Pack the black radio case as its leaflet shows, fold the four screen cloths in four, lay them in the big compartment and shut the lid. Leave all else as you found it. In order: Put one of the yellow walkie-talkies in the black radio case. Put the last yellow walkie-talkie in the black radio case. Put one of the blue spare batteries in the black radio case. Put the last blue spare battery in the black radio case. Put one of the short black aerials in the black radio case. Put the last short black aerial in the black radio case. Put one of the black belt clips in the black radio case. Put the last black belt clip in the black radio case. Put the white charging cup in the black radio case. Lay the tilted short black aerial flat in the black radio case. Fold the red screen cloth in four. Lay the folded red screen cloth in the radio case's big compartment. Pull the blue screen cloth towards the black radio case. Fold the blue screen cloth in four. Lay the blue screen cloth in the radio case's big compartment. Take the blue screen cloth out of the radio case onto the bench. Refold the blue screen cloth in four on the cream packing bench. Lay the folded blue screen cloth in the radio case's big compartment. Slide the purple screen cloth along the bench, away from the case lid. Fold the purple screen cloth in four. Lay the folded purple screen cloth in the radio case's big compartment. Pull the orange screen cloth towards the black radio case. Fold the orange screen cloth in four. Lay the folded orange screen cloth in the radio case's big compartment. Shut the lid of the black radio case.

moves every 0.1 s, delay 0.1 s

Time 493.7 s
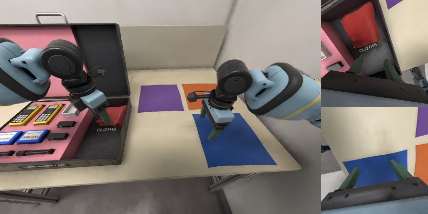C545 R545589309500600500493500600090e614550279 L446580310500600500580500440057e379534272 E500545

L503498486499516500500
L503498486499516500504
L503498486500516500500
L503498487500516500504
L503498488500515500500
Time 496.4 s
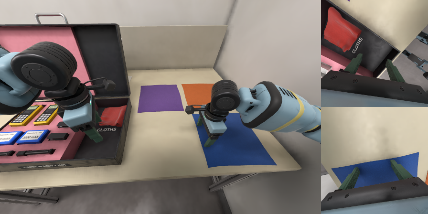C545 R546604309500600500493500600090e616557277 L449578297500600500540500409069e377535270 E500545

R500502500
R500502500
R500501500
R500502500
hold
R499502500
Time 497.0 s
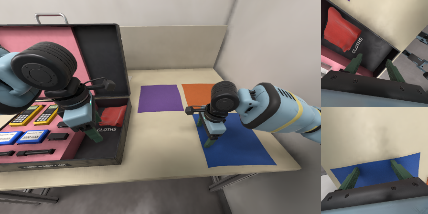C545 R546605309500600500493500600090e616557277 L449578297500600500540500409069e377535270 E500545

R494502499
R487502499
R480502499
R475502499
R472502498
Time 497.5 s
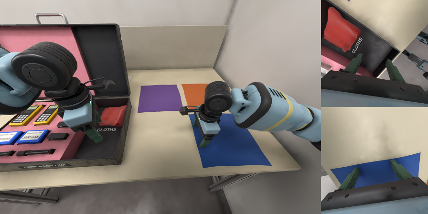C545 R538605309500600500493500600090e610558281 L449578297500600500540500409069e377535271 E500545

R470501498
R470501498
R470502498
R470502498
R469501498
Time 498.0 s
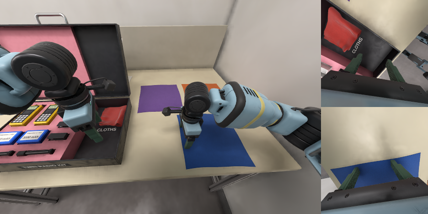C545 R523605308500600500493500600090e597560288 L449578297500600500540500409069e377535271 E500545

R470501498
R470501498
R470502498
R470502498
R470502498
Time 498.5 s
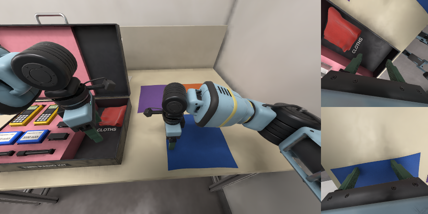C545 R507605307501600500493500600090e582561293 L449578297500600500540500409069e377535271 E500545

R470502498
R470502498
R470502498500500501500
R472502498
R476501498
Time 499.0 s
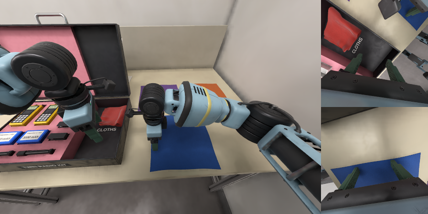C545 R491605306500600500493500600090e567561295 L449578297500600500540500409069e377535271 E500545

R481502498
R486502499
R492502500
hold
hold
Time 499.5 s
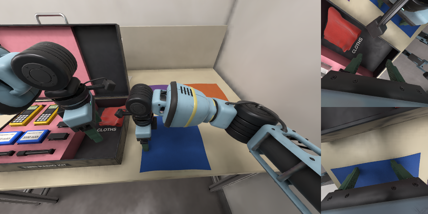C545 R485605305500600500493500600090e561561295 L449578297500600500540500409069e377535271 E500545

hold
R501495500500501500497 L505501501500502500500
R502488500500501500490 L511502503500505500495
R507483500500500500497 L516503505500507500500
R514483500e513485503 L520504506500508500496e516497515
R522488501500500500495e522487502 L523504506500508501500
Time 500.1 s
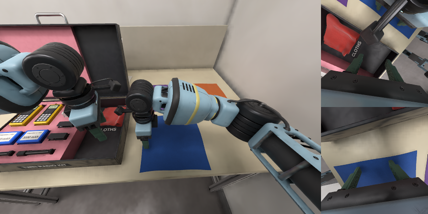C545 R487599305500600500493500600084e564557295 L454579299500600500533500406060e382535275 E500545

R529494501500500500490 L524505506500509501500
R533497501500501500500 L524506506500508500500
R533498500500501500496 L523508505500507499496
R533498500 L523509504500507500500
R533498501500500500495 L523509504500507500500
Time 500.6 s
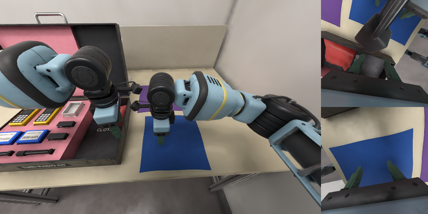C545 R503596306500600500494500600070e581556294 L467582302500600500519500402056e394535284 E500545

R534498501500501499500 L523508505500506500500
R534498501500501499496 L523509505500506500496
R533498501e531496489 L522510504500506500500
R533499500500501500495 L520511504500505500500
R533499500 L516514503500504499500
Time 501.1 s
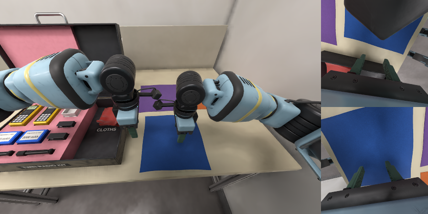C545 R522595306500600501496499600056e598556288 L479588304499600499507499400052e405538290 E500545

R532500501499500500496 L512519502
R528504501 L509520501500501500500
R524508501500500499500 L506519501e505506502
R519509501 L505515500
R513507501 L503511500
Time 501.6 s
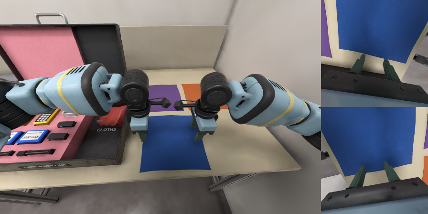C545 R537598307500600500496500600052e610557281 L484598305500600499504499400052e409543292 E500545

R506505500 L501506500
hold
R500500500
hold
hold
R500502500 L500503500
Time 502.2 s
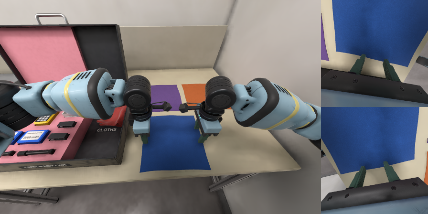C545 R539599307500600500496500600052e611557280 L485600305500600499504499400052e409544292 E500545

R500505500 L501506500
R501508500 L501509500501500500500
R501509500 L501510500
R501508500500500501500 L501509499
R501505500 L501506500
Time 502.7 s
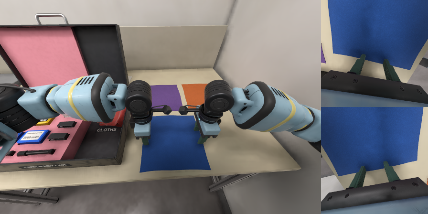C545 R540603307500600500496500600052e612559279 L486604305500600500504500400052e410546292 E500545

hold
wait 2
R500501500 L500501500
R500503500 L500502500
R500503500 L500503500
R500503500 L500504500
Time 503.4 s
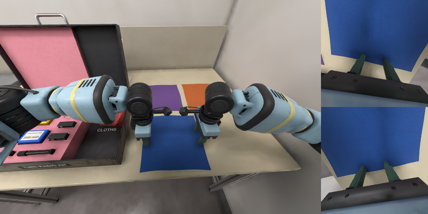C545 R540604307500600500496500600052e612560279 L486605305500600500504500400052e410547292 E500545

R500503500 L500504500
R500503500 L500503500
R500504500500500500497 L500504500500500500497
hold
R500503500500500500494 L500504500500500500492
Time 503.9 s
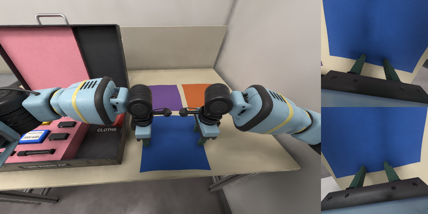C545 R540605307500600500496500600049e612560279 L486606305500600500504500400049e410548292 E500545

hold
L499503501
hold
R500503501500500500496 L500503501501500500496
hold
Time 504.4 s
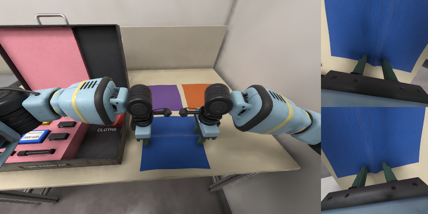C545 R540605307500600500496500600039e612560279 L486606305500600500504500400039e410548292 E500545

hold
hold
R500503501500500500494 L500503501500500500494
hold
hold
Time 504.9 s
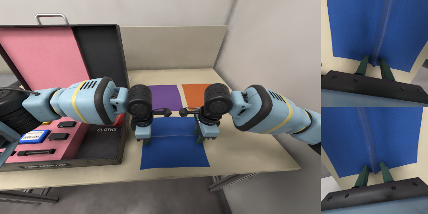C545 R540605307500600500496500600034e612560279 L486606305500600500504500400033e410548292 E500545

L499504501
R500503500500500500495 L499503501500499500496
hold
L500504501501500500500
hold
R500503501500500500495 L499503501500500500494
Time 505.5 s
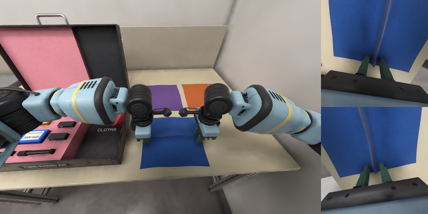C545 R540605307500600500496500600029e612560279 L486606305500600500504500400029e410548292 E500545

hold
R500504500
hold
R500503500500500500495 L500504501500500500495
hold
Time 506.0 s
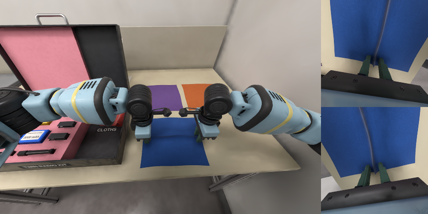C545 R540605307500600500496500600019e612560279 L486606305500600500504500400019e409548292 E500545

hold
L500503501
R500504501500500500495 L500503501501500500495
hold
R500503501 L499503501500500500500
hold
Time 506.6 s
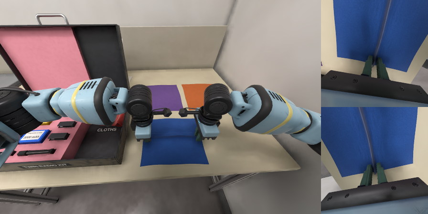C545 R540605307500600500496500600014e612560279 L486606305500600500504500400014e409548292 E500545

R500503501500500500493 L500504501500500500493
R500503500500500500493 L499504501500500500493
R500503500500500500495 L499503500
hold
L500504500500500500495
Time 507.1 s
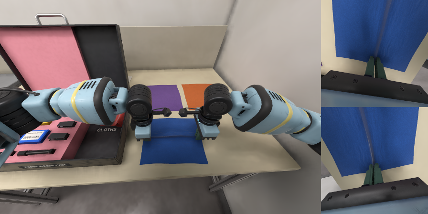C545 R540605307500600500496500600002e612560279 L486606305501600500504500400005e409548292 E500545

hold
hold
R500504501 L499503500
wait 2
R500499501 L500498500500499501500
R500494502 L500493501
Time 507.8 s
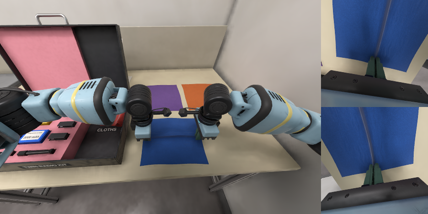C545 R540605307500600500496500600002e612560279 L486606305500600500504500400002e409548292 E500545

R500487504 L500486502
R500481504500499500500 L500482502500499500500
R500479504 L499480503
R500479505500499500500 L500479504
R500479507 L500478505499499500500
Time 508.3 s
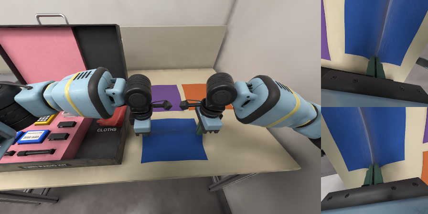C545 R540595309500600500495500600002e611556281 L486597307500600500506500400002e410543292 E500545

R499480508500499500500e497483505 L499480506
R499482511e497478505 L499481509500499501500
R499483513e496482505 L499482512
R499483515 L500483514
R499484515 L500484514
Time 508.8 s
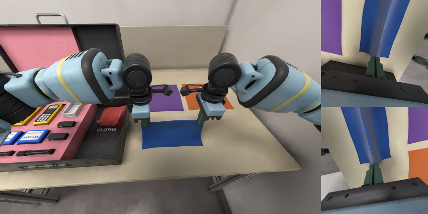C545 R539585315500600500494500600002e608547283 L485586312499600500507500400002e411538292 E500545

R499484515e494485504 L499483514
R499484515e495480503 L498483514
R499485515e493485504 L499485513
R499487513e493491504 L500487512
R500490510 L500490510
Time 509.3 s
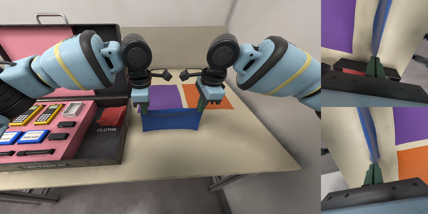C545 R539576323500600500494500600002e604540286 L485577319499600500507500400002e414533292 E500545

R500493507 L500492506
R500497503 L500496503
R500499501
hold
hold
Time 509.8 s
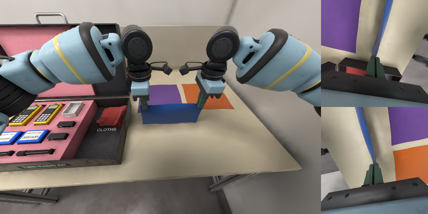C545 R539574325500600500494500600002e604539286 L485575321499600500507500400002e415532293 E500545

hold
hold
hold
hold
hold
R500502496 L500503496
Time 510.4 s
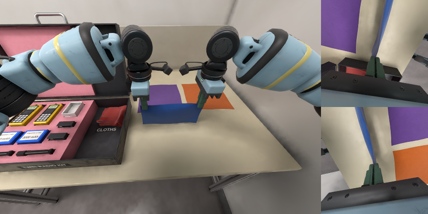C545 R539575325500600500494500600002e604539286 L485575321499600500507500400002e415532293 E500545

R500505492 L500505492500500499500
R500507489 L500508489e493501498
R501509486 L501510487
R501511485 L501511485
R501512484 L502513485
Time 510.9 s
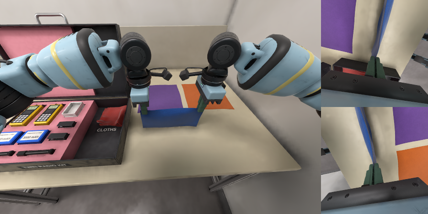C545 R539578319500600500494500600002e607541284 L485579316500600500507500400002e412534292 E500545

R501513485500499500500 L501513485
R501513485 L501514485
R501514485 L501514485
R501513485 L501514485
R501513485 L501513486
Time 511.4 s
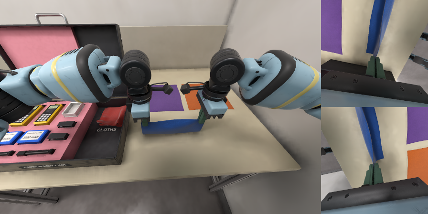C545 R539586311500600500493500600002e611545282 L486587307500600500507500400002e410538292 E500545

R501513485 L501514486
R501513485 L501514485
R501514485 L501514485
R501514485e505503496 L501514485
R501513486 L501514486e499504500
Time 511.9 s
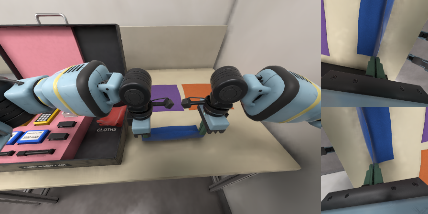C545 R540593303500600500493500600002e614549279 L486594299500600500507500400002e409543292 E500545

R501513486 L501513486
R500513485 L501513486
R500513486 L501513486
R501511488 L501511488
R501508490 L501509491
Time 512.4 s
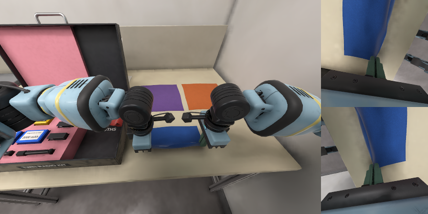C545 R540600295500600500493500600002e616552277 L487601292500600500507500400002e410546292 E500545

R501506493 L501507494
L500504496
R500501499
hold
hold
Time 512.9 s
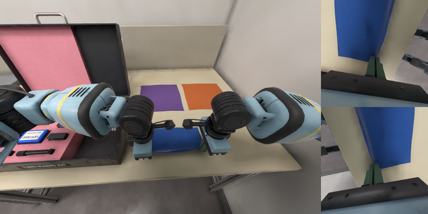C545 R541602293500600500493500600002e616552277 L487603289500600500507500400002e410547292 E500545

R500500498500500500523 L500500498500500500523
R500500496500500500540 L500500496500500500540
R500500496500500500536 L501500496500500500540
R500500496500500500538 L501500496500500500540
R500500496 L500500496500500500531
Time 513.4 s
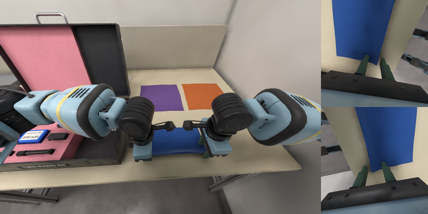C545 R541602291500600500493500600055e617553276 L487603288500600500507500400048e410547292 E500545

R500500497 L500500497
hold
hold
hold
R500492500 L500492500
R500484500 L500483500
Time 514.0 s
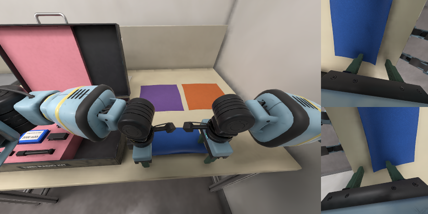C545 R541602290500600500493500600064e617552276 L487603287500600500507500400064e410546292 E500545

R500480501500502500500 L499477500500499499500
R500481502499505500500 L497476501500496500497
R499488503499510500500 L494480503500491500500
R499496504500514500500 L492485505500486500500
R499500505500516500500 L491489505500484500500e490489496
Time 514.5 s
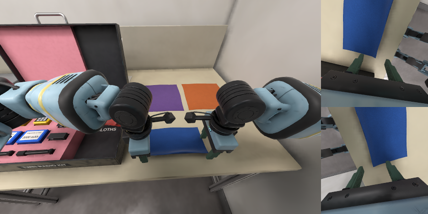C545 R540593291500600500504500600064e616549278 L485592288501600500516500401061e407541291 E500545

R499501505500517500497 L491490505500484500500e491490496
R499501505500517500500 L490490505500483500500
R499501505500517500500 L490491505500483500497
R499501505500516500500e497497502 L490490505500484500500
R499501504500516500500 L490490505500484500500
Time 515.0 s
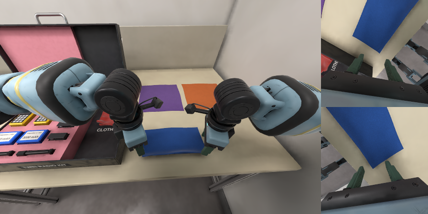C545 R540594294500600500535500594061e615549278 L480587290500600500546500411058e402537289 E500545

R499500504500517500500 L490491505500483500500
R499501505500517500500 L490491505499483500497
R499501505499516500500 L489493504499484500500
R499501505499516500500 L488495504500484500500
R499501505500516500500 L487497503500483500500
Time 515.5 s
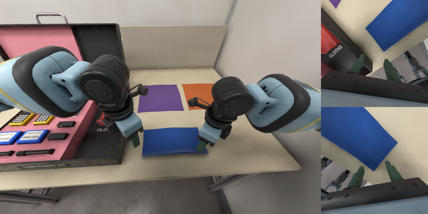C545 R539594297500600499562500578061e614549279 L474582293500600500571500430055e397535286 E500545

R499501505500516500497 L486498502500483500497
R499501505500517500500 L486498502500484500500e487497492
R499501505500517500500 L486498502500484500500e486494491
R499501505500516500500 L486499502500483500500
R499501505500516500500 L485499503500483500497
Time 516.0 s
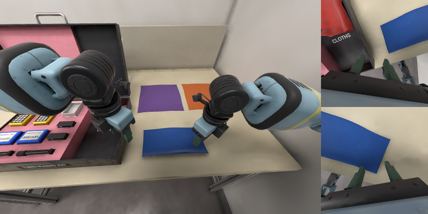C545 R539595299500600499583500555058e613549280 L467581294500600500590500456052e390533281 E500545

R498501504500516500500e497497502 L485499503500484500500
R498500504500517500500 L486498503500484500500
R499500505500517500500 L486498502500483500500
R499501505500516500500 L486499502500483500500
R499501504500515500500 L487499502500485500500
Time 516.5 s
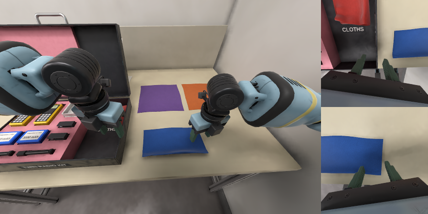C545 R538595302500600499596500527058e612549281 L459580296500600500599500486049e384533276 E500545

R499501504500513500500 L488499502500487500497
R499501503500510500500 L491499502500490500500
R500500502500507500500 L494499501500493500500
R500500501500504500500 L497499501500496500500
hold
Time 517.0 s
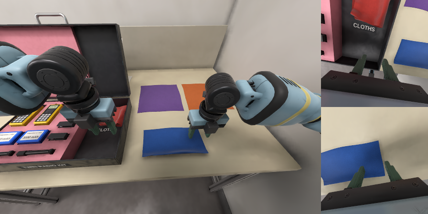C545 R538595304500600499600500507058e611549281 L454580297500600500600500506046e381533274 E500545

L500500500
hold
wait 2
R500504500500500501500
R501509500500499502500
R501514500500499502500
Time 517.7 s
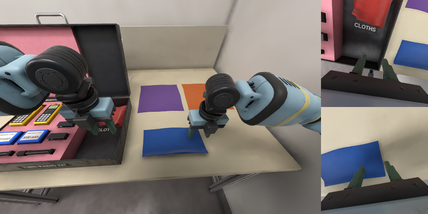C545 R538597304499600499600501507058e612551281 L454579297500600500600500506046e381533274 E500545

R501516501500498502500
R501513500500498502500
R501509500
R500505500500500501500
R500501500500500501500
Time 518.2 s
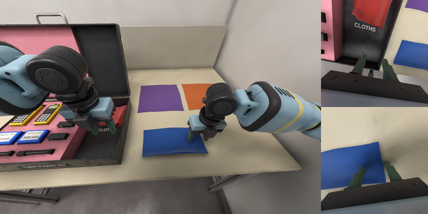C545 R538603304496600499599504509058e613554279 L454579297500600500600500506046e381533274 E500545

R500499501
hold
R500500500
R500502500
R500503500
R500504500
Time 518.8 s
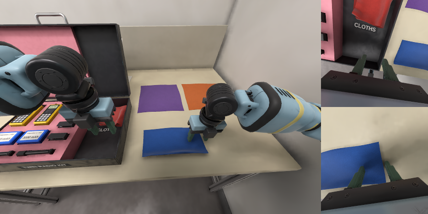C545 R538604304496600499599505509058e614554279 L454579297500600500600500506046e381533274 E500545

R500504500
R500504500
R500503500
R500504500
R500504500500500500493
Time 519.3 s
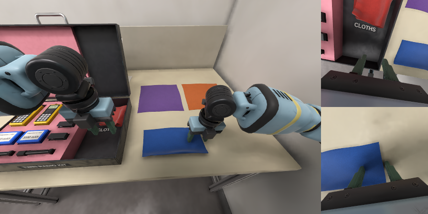C545 R538605304496600499599504509058e613555279 L454579297500600501600500506046e381533274 E500545

hold
hold
R498503500
R498503500500500502493
R498503500500500502494
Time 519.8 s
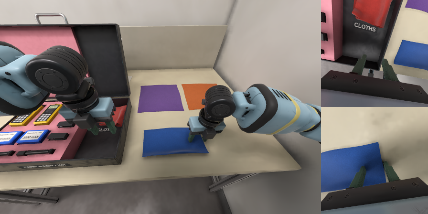C545 R538605304497600500600503509045e613555279 L454579297500600501600500506046e381533274 E500545

R498503499500500501494
hold
hold
hold
R498503499500500501495
hold
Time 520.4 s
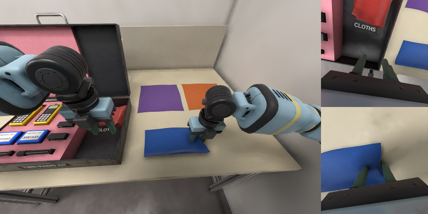C545 R538605304497600500600503509035e613555279 L454579297500600500600500506046e380533274 E500545

R498503500499500501494
hold
R499504500500500501495
hold
R500504499500500500495
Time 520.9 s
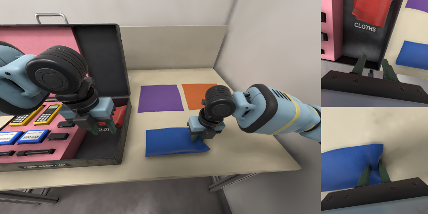C545 R538605304495600500599505509025e614555279 L454579297500600501600500506046e381533274 E500545

R500503499
R501503500500500500490
R501504500500500500490
R501504500499500499494
R501504500499500499494
